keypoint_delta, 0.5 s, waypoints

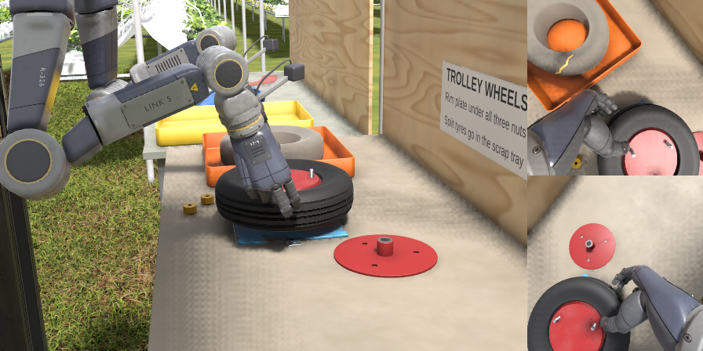R 18 343 1066, 16 67 73, 33 66 -68, 66, tips 15 6 124, 24 87 125, 6 87 125, -10 40 66, -22 39 60. L -1 339 1321, 32 67 -68, -18 -66 -73, 66, tips 15 -6 124, 21 -88 125, 4 -88 126, -13 -88 122, -28 -90 109. Base. Camera 457, -1 29 96, 100 3 0

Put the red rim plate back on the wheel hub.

R567451500443550459478503494t499505500i500495500m500495500r500500501l500500501 L502435576472521506519489498t500500500i500500500m500500500r500500500l500500500 B500500500
